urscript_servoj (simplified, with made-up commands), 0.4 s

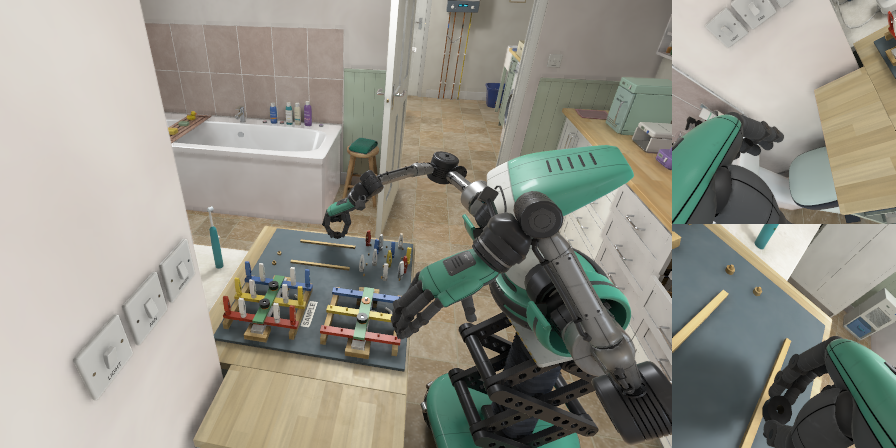R joints 135 79 -111 114 68 -72 55, 559 -356 66, 1 -1 -100, 96 -29 1, 20, tips 15 28 124, 24 62 126, 6 63 125, -10 40 61, -21 40 55. L joints 147 65 -75 91 -88 108 -154, 472 346 365, 0 0 -100, -100 0 0, 96, tips 15 12 123, 21 -106 124, 4 -106 125, -13 -107 122, -28 -104 102. Torso joints 133. Base. Camera 671 795 831, -8 -84 -53, -100 9 1
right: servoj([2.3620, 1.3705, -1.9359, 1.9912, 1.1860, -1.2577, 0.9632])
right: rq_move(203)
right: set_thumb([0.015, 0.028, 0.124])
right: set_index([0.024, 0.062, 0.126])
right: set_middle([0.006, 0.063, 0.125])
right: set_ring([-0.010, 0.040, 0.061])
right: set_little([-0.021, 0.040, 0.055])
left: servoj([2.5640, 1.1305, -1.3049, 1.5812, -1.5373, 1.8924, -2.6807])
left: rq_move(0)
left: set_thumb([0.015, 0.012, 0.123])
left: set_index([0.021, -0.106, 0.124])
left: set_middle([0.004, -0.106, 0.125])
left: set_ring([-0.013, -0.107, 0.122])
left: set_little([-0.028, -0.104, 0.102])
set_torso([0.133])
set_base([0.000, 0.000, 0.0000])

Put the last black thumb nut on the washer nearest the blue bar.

right: servoj([2.3369, 1.3712, -1.8637, 2.0102, 1.4247, -1.1091, 0.5140])
right: rq_move(241)
right: set_thumb([0.017, 0.047, 0.118])
right: set_index([0.023, 0.052, 0.123])
right: set_middle([0.006, 0.054, 0.121])
right: set_ring([-0.010, 0.040, 0.058])
right: set_little([-0.021, 0.041, 0.053])
left: servoj([2.5640, 1.1312, -1.3047, 1.5821, -1.5372, 1.8922, -2.6805])
set_base([0.000, 0.000, -0.0001])
